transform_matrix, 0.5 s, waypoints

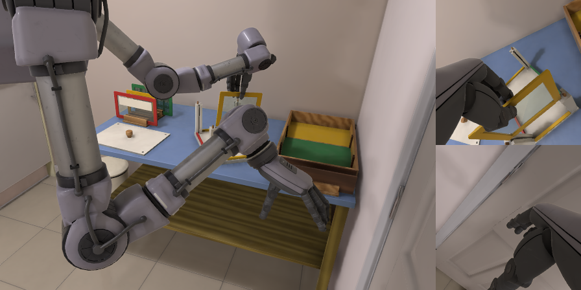R 420 -296 225, -2 -20 -98, 80 -59 11, 96, tips 15 -12 123, 26 105 124, 5 106 125, -16 106 122, -40 102 103. L 596 290 277, -9 -6 -99, -26 -96 8, 0, tips 15 -42 122, 21 -55 125, 5 -54 124, -11 -52 121, -29 -51 110. Base. Camera 46 -731 673, 37 81 -46, 92 -40 4
right matrix: 0.603 0.798 -0.016 0.420 0.780 -0.593 -0.199 -0.296 -0.168 0.108 -0.980 0.225; gripper: 0.096; thumb: 0.015 -0.012 0.123; index: 0.026 0.105 0.124; middle: 0.005 0.106 0.125; ring: -0.016 0.106 0.122; little: -0.040 0.102 0.103
left matrix: 0.962 -0.259 -0.086 0.596 -0.264 -0.963 -0.057 0.290 -0.068 0.078 -0.995 0.277; gripper: 0.000; thumb: 0.015 -0.042 0.122; index: 0.021 -0.055 0.125; middle: 0.005 -0.054 0.124; ring: -0.011 -0.052 0.121; little: -0.029 -0.051 0.110
base: 0.000 0.000 0.000

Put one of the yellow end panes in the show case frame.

left matrix: 0.962 -0.273 -0.001 0.584 -0.273 -0.959 -0.073 0.293 0.019 0.071 -0.997 0.197; thumb: 0.018 -0.067 0.110; index: 0.019 -0.029 0.110; middle: 0.005 -0.044 0.117; ring: -0.011 -0.048 0.119
